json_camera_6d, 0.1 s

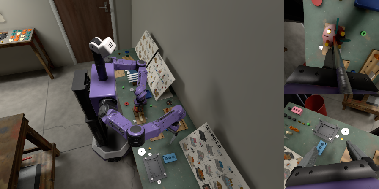R 157 296 1013, -37 86 35, -80 -48 35, 94. L -19 122 1251, -4 63 78, 95 -21 22, 4. Base. Camera 1171, 4 -63 -78
{"right": {"position": [0.157, 0.296, 1.013], "rotation": [-0.473, 0.148, -0.869, -0.801, -0.482, 0.354], "gripper": 0.094}, "left": {"position": [-0.019, 0.122, 1.251], "rotation": [-0.302, -0.747, 0.592, 0.953, -0.211, 0.219], "gripper": 0.004}, "base": [0.000, 0.000, 0.000]}

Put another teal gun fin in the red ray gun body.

{"right": {"position": [0.157, 0.296, 1.013], "rotation": [-0.473, 0.147, -0.869, -0.801, -0.482, 0.354], "gripper": 0.094}, "left": {"position": [-0.019, 0.124, 1.253], "rotation": [-0.302, -0.747, 0.592, 0.953, -0.211, 0.219], "gripper": 0.000}, "base": [0.000, 0.000, 0.000]}
